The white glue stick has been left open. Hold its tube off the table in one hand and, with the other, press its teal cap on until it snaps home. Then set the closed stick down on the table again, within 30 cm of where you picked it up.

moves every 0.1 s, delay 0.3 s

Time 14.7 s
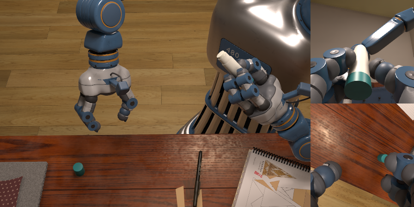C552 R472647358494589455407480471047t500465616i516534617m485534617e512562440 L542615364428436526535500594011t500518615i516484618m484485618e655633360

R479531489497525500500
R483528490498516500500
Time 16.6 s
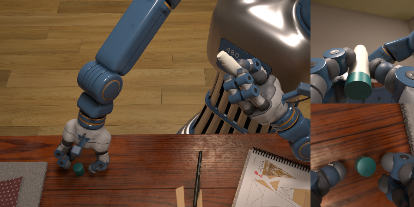C552 R457675347472588462406482528035t500472616i516529617m485529617e516597423 L541615364428436526535500594011t500518615i516484618m484485618e655633360

Rt500505500i500496500m500496500
Rt500505500i500496500m500495500
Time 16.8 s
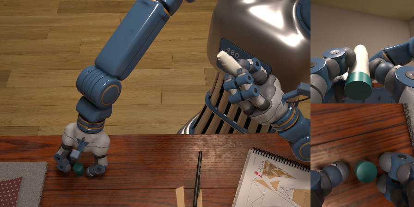C552 R456677347472588462406483528030t500474616i516527617m485527617e516599423 L542615364428436526535500594011t500518615i516484618m484485618e655633360

Rt500505500i500495500m500495500
Rt500505500m500495500
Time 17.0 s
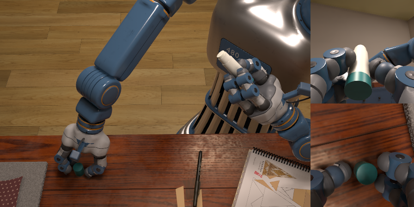C552 R456677347472588462406483528025t500478616i516525617m485525617e516599423 L542615364428436527535500594011t500518615i516484618m484485618e655633360

Rt500505500i500495500m500495500
Rt500499500i499500500m500495500
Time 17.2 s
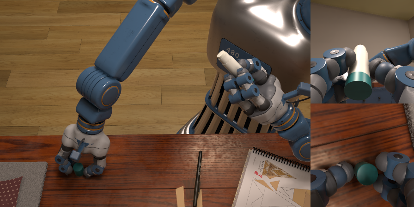C552 R456677347472588462406483528020t500480616i516523617m485523617e516599423 L542615364428436526535500594011t500518615i516484618m484485618e655633360

Rt500501499i499498499m500499499
Rt500504497i499495498m500497498
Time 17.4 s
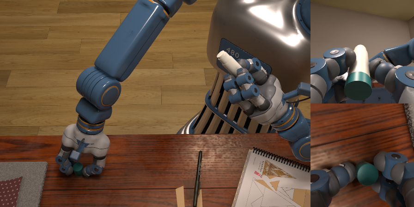C552 R456677347472588462406483528016t500483616i516521618m485521618e516599423 L542615364428436526535500594011t500518615i516484618m484485618e655633360

Rt500508496i499493497m500495497
R501498500t500508496
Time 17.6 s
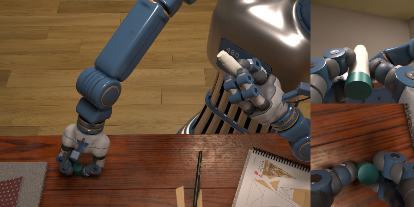C552 R456677347472588462406483528016t500482616i516521618m485519618e516599423 L542615364428436527535500594011t500518615i516484618m484485618e655633360

R502491501t500505498i499496498m500496498
R504481502
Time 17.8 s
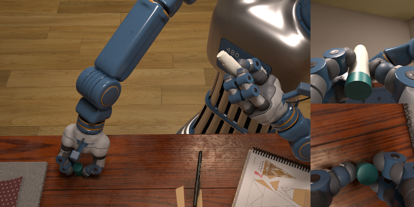C552 R456677347472588462406482528015t500483616i516521618m485519617e516600423 L542615364428436526535500594011t500518615i516484618m484485618e655633360

R513465505500499497500m501496498
R522452508501498493500i499498499
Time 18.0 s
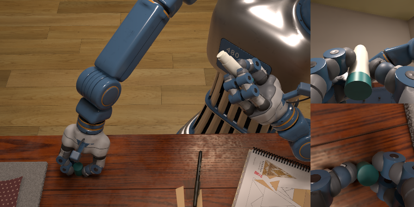C552 R456677347472588462406482528013t500484615i516519617m484519617e516598423 L542615364428436526535500594011t500518615i516484618m484485618e655633360

R528447511502498486500
R531448512504497480500t500505497i499497499m502495498
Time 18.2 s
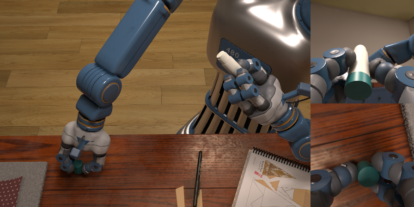C552 R457672347473589462406483528013t500484615i516519617m484519617e517589423 L542615364428436526535500594011t500518615i516484618m484485618e655633360

R532450513505496477500t500506496i499496498m502494497
R534451513505496476500
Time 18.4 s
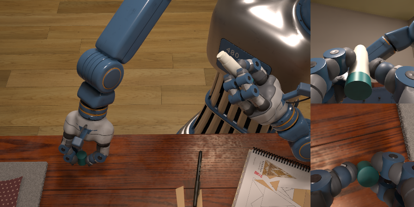C552 R463661349479590463404489526013t500484615i516519617m484519617e518578426 L542615364428436527535500594011t500518615i516484618m484485618e655633360

R536451513505496476500t500506497
R537452514506496477500
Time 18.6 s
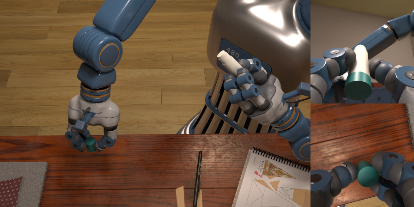C552 R469650352495594465403503524013t500484615i516519617m484519617e517572429 L542615364428436527535500594011t500518615i516484618m484485618e655633360

R537454514507496477500
R538455514507496476500
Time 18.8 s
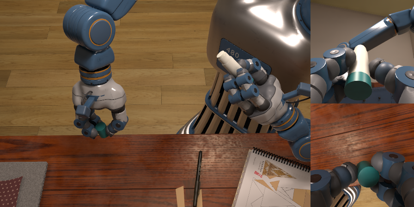C552 R477639355512594469404519522012t500484615i516519617m484519617e516569432 L542615364428436527535500594011t500518615i516484618m484485618e655633360

R540456514507496477500
R541456513507496477500
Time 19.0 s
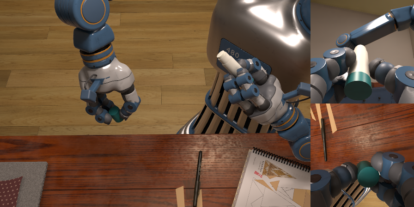C552 R485629358528592474408534520012t500484615i516519616m484519617e515567434 L542615364428436527535500594011t500518615i516484618m484485618e655633360

R543457513506496479500
R544461513506497482500
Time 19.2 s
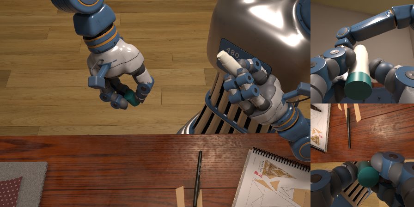C552 R493620361544587479415548520012t500484615i516519616m484519617e515566434 L542615364428436526535500594011t500518615i516484618m484485618e655633360

R543467510505497487500
R539475507503498492500
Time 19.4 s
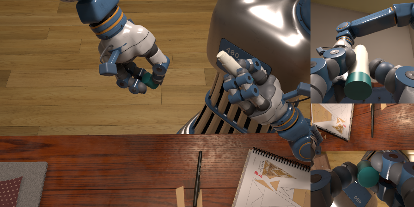C552 R502610363558580485423560520012t500484615i516519616m484519617e515564435 L542615364428436527535500594011t500518615i516484618m484485618e655633360

R529487503t500505497i499497499
R518497501t500504498i499498500m502495498
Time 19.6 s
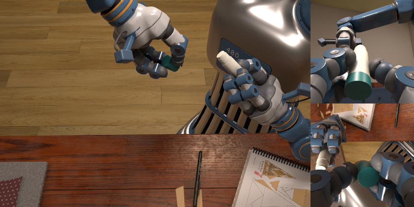C552 R511602366567573490430568522012t500484615i516519616m484519617e517559437 L542615364428436527535500594011t500518615i516484618m484485618e655633360

R509501500
Ri499498499
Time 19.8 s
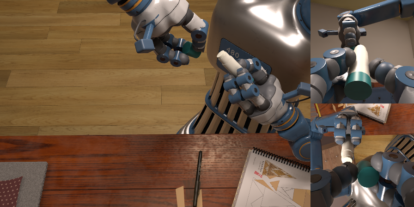C552 R519598367571570491433571522012t500484615i516519616m484519617e520555439 L542615364428436527535500594011t500518615i516484618m484485618e655633360

hold
hold
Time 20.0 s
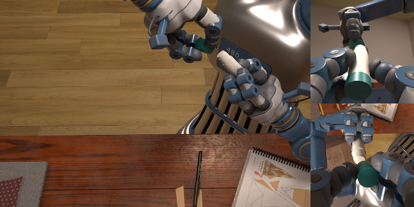C552 R522598367571570492433571522013t500484615i516519617m484520617e521553440 L542615364428436527535500594011t500518615i516484618m484485618e655633360

R502501499499502500500e505495501
R505502498497503502500
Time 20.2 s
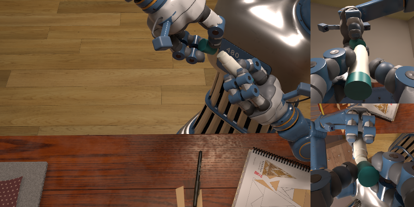C552 R522598367571570492433571522013t500484615i516519617m484520617e521553440 L542615364428436526535500594011t500518615i516484618m484485618e655633360

R506502498497504503500
R506503499497504502500
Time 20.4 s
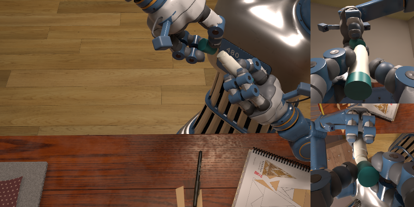C552 R522598367571570491433571522013t500484615i516519617m484520617e522553440 L542615364428436526535500594011t500518615i516484618m484485618e655633360

R505503499
R504503499500501501500
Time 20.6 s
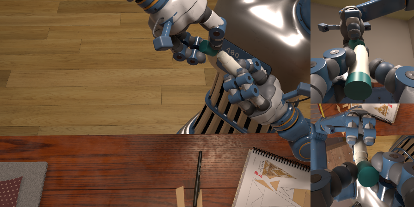C552 R524599367569571488432570522013t500484615i516519617m484520617e523550441 L542615364428436526535500594011t500518615i516484618m484485618e655633360

R503502499
R503501500
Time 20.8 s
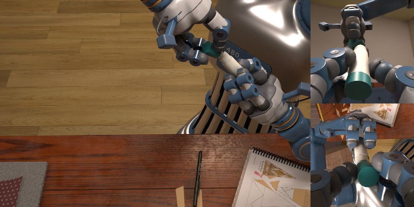C552 R525599367568571484432570523013t500484615i516519617m484520617e524548442 L542615364428436527535500594011t500518615i516484618m484485618e655633360

R503501501
R503500503499501500500
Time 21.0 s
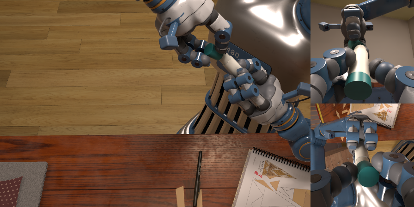C552 R526600366568572484432569523013t500484615i516519617m484520617e524548442 L542615364428436526535500594011t500518615i516484618m484485618e655633360

R503499504495506503500
R503499505491511505500
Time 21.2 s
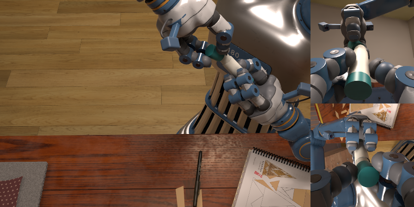C552 R526600366568572484432569523013t500484615i516519617m484520617e525548443 L542615364428436526535500594011t500518615i516484618m484485618e655633360

R503499505490513506500
R503500504490514506500t500505498i499497499m503494497
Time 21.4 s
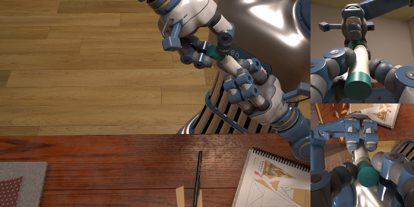C552 R527601367567572482432569524013t500484615i516519617m484520617e525545446 L542615364428436526535500594011t500518615i516484618m484485618e655633360

R503501502491513506500t500505497i499496498m503493496
R502501502492511505500t500506497
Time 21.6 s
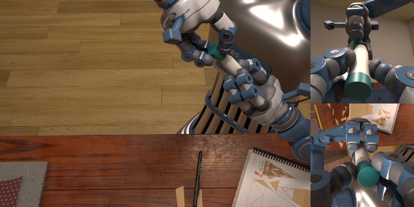C552 R527600368562573470431568525013t500484615i516519617m484520617e527539452 L542615364428436527535500594011t500518615i516484618m484485618e655633360

R503502501494508503500t500504498i499498499m502495497
R504504499497505502500
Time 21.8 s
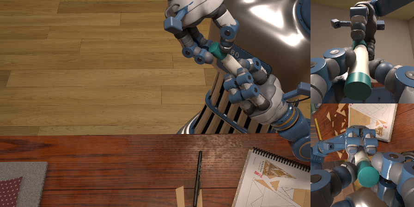C552 R528601368555573459431567527013t500484615i516519617m485520617e529535458 L542615364428436527535500594011t500518615i516484618m484485618e655633360

R505504498
R505504497
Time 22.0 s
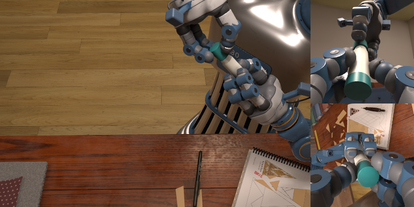C552 R529601369549572451431567528013t500484615i516519616m485519617e530532462 L542615364428436527535500594011t500518615i516484618m484485618e655633360

R507505498499500500500
R509507498
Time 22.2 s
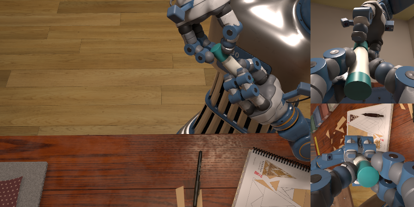C552 R530602368547572448431566529013t500484615i516519617m485520617e530532462 L542615364428436527535500594011t500518615i516484618m484485618e655633360

R511509497500501500500m502494497
R512510496t500505497i498497499m502493497
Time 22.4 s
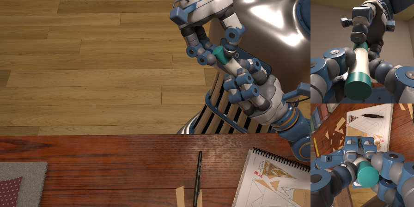C552 R530603368547571448431566529013t500484615i516519617m485520617e531532462 L542615364428436526535500594011t500518615i516484617m484485618e656633360

R509507497500500500500m502492497
R506505498 Li496503499m504503498
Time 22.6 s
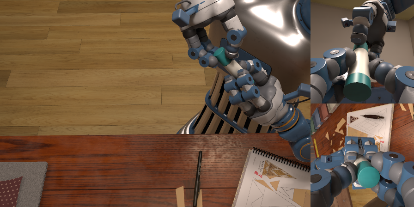C552 R532604368546571447431566529013t500485615i516519616m485520616e531532462 L542616364428436526534500594010t500518615i516485617m484485617e656633360

hold
hold
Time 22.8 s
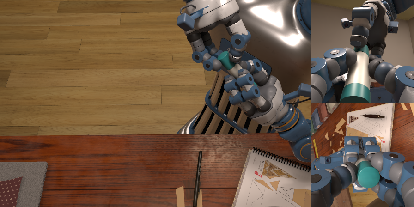C552 R534606367546571447431566529012t500485615i516519616m485520616e531532461 L542616364428436526534500594010t500518615i516485617m484485618e656633360

hold
R502501500t500502499i499498499m501496498
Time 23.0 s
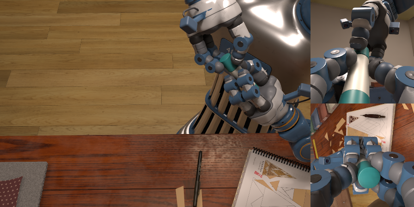C552 R534606367546571447431566529012t500485614i516519616m485520617e531532461 L542616364428436526534500594010t500517615i516485617m484485617e656633360

R501500500t500500501i500499500m500499500
R500499500t500499500i500501500m500501500
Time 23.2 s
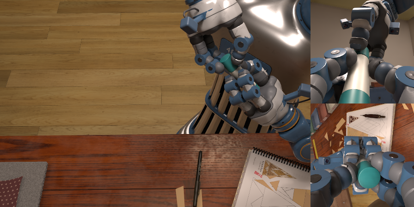C552 R534606367546571447431566529012t500485614i516519616m485520617e531532461 L542616364428436526534500594010t500517615i516485617m484485617e656633360

R500499500t500498500i500502500m500502500
Ri500503500m500502500
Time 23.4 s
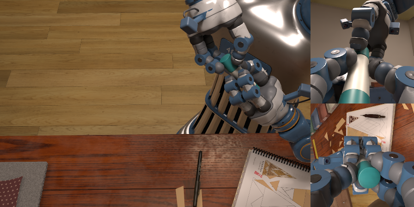C552 R534606367546571447431566529013t500485615i516519616m485520617e531532461 L542616364428436526534500594010t500517615i516485617m484485617e656633360

Rt500497500i499503500m500503500
Rt500488500i499510500m501510500
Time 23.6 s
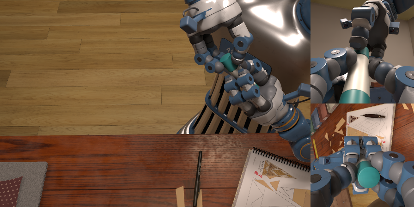C552 R534606367546571447431566529014t500484615i517520617m484521617e531532461 L542615364428436526534500594010t500518615i516485617m484485617e656633360

R499499501t500484501i499515501m501516500
R497497502t500482501i499517501m500519500
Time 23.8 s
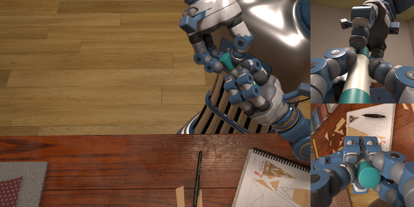C552 R534606367546571447431566529016t500483615i517521617m484522617e531532461 L542615364428436526535500594010t500518615i516485617m484485617e655633360

R494494504t500484501m500512501
R489489508502496497500m500506500
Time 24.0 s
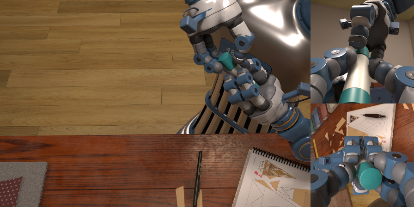C552 R534606367546571447431566529025t500478615i516525617m485526617e531532461 L542615364428436526535500594010t500518615i516485617m484485617e655633360

R485487511504492493500m500501500
R488496509507487489500
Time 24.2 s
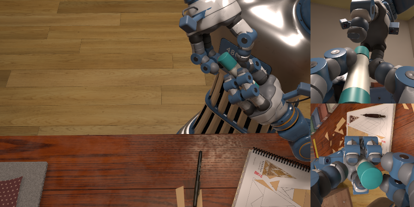C552 R533605367546571447431566529046t500468616i516534618m485537617e531532462 L542615364428436526535500594010t500518615i516485617m484485617e655633360

R495506504509483487500
R500509500508485489500
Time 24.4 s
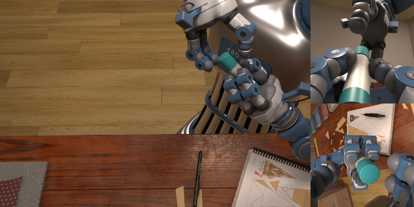C552 R531602369550571450432568528056t500461616i515538618m485540617e529533461 L542615364428436527535500594010t500518615i516485617m484485617e655633360

R503506499505491492500
R504502500502496496500
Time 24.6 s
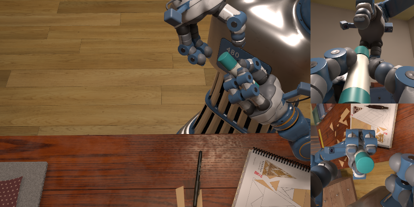C552 R528602371561568461435572525058t500460616i515539618m485540617e525538455 L542615364428436527535500594010t500518615i516485617m484485617e655633360

hold
hold
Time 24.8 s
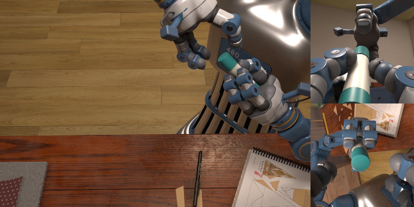C552 R528604370570566471438575523058t500459616i515540618m485540617e523543451 L541615364428436526535500594010t500518615i516485617m484485617e655633360

hold
R505504498
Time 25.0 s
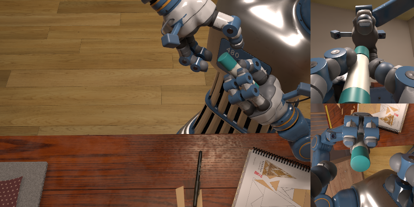C552 R529605370572564473440577522058t500459616i515540618m485540617e523543450 L542615364428436526535500594010t500518615i516485617m484485617e655633360

R511509496
R518516493
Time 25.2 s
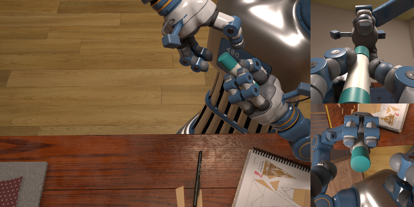C552 R529605370572564473440577522058t500459616i515540618m485540617e523543450 L542615364428436526535500594010t500518615i516485617m484485617e655633360

R522520492
R523520492
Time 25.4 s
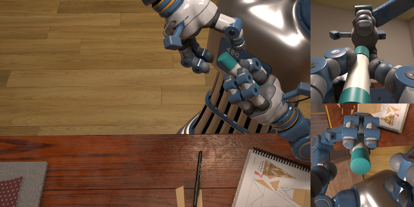C552 R531607370572564473440577522058t500459616i515540618m485540617e523543449 L542615364428436527535500594010t500518615i516485617m484485617e655633360

R521517493
R517514494
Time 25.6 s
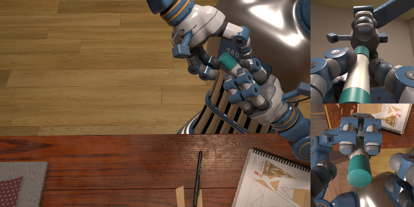C552 R536611368572564473440577522058t500459616i515540618m485540617e524544447 L542615364428436526535500594010t500518615i516485617m484485617e655633360

R513512495
R513511496
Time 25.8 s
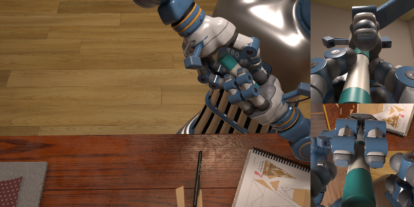C552 R540615366572564473440577522058t500459616i515540618m485540617e525545446 L542615364428436526535500594010t500518615i516485617m484485617e655633360

R516512495
R515512495
